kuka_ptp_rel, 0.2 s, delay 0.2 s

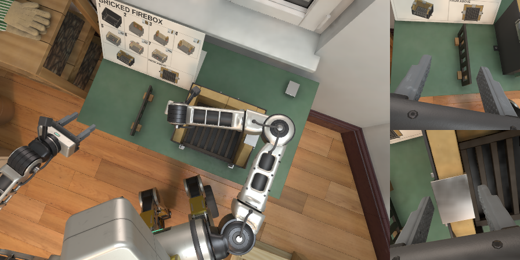R joints 89 43 -98 110 -105 84 105, 446 -184 175, 16 -12 -98, -60 -80 0, 58. L joints 111 61 -106 117 -83 44 5, 478 140 324, 44 -54 -72, -77 -64 0, 59. Torso joints 395. Base. Camera 273 -179 1184, 10 -2 -100, -28 -96 -1

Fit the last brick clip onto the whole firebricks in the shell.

R: PTP_REL {A1 0.75, A2 7.27, A3 -0.52, A4 2.91, A5 -3.33, A6 0.19, A7 -3.71}
R: GRIP(60.6)
L: PTP_REL {A1 -0.05, A2 0.10, A3 0.00, A4 -0.03, A5 0.09, A6 -0.04, A7 -0.18}
